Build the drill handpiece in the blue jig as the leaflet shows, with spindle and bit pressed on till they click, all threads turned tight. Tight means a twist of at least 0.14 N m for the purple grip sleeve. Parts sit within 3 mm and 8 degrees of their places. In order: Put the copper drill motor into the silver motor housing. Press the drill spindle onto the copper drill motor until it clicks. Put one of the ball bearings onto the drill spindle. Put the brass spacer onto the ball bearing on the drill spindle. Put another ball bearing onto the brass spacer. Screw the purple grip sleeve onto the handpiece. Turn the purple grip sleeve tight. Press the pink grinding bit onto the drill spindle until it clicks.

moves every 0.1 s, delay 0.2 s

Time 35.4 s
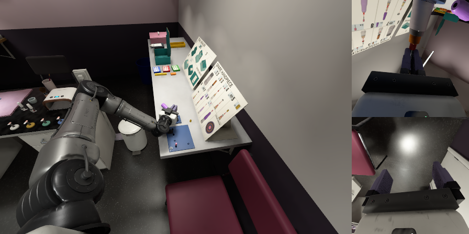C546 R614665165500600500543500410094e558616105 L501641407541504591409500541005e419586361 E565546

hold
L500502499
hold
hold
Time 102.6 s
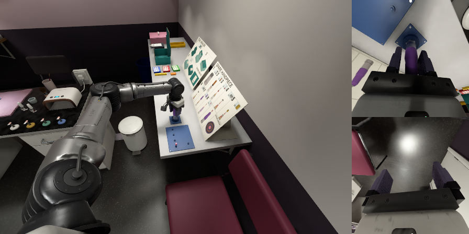C546 R614666165500600500543500410094e558617105 L501651406499600500432500574039e432590364 E565546

L500500500500455500500
L500500500500444500500
L500500500501441500500
L500501500501441500500
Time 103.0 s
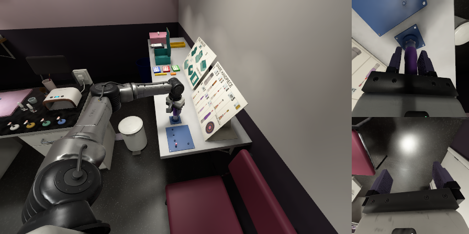C546 R614666165500600500543500410094e558617105 L501651406500600499405500531039e432590364 E565546

L500500500500441500500
L500500500500441500500
L500500500500441500500e501498501
L500500500500441500500
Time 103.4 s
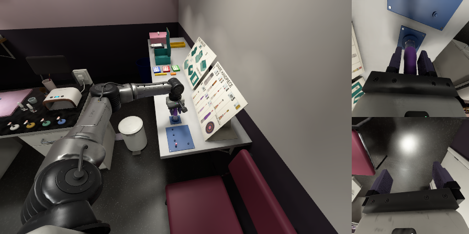C546 R614666165500600500543500410094e558617105 L501651406500600500409500459039e432590364 E565546

L500499500500441500500
L500500500500441501500
L500501499500441501500
L500500500500441500500
